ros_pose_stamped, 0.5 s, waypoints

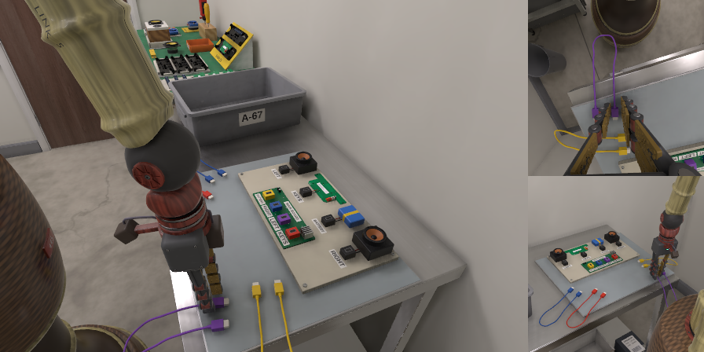R 465 -224 36, 7 -2 -100, 26 97 0, 21. Camera 442 -543 507, 29 75 -59, 93 -36 0
pose: {position: {x: 0.4645, y: -0.2240, z: 0.0360}, orientation: {x: 0.129, y: 0.991, z: -0.006, w: 0.035}}
gripper: {position: 0.0207}

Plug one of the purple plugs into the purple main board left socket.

pose: {position: {x: 0.4641, y: -0.2239, z: 0.0291}, orientation: {x: 0.129, y: 0.991, z: -0.006, w: 0.035}}
gripper: {position: 0.0000}
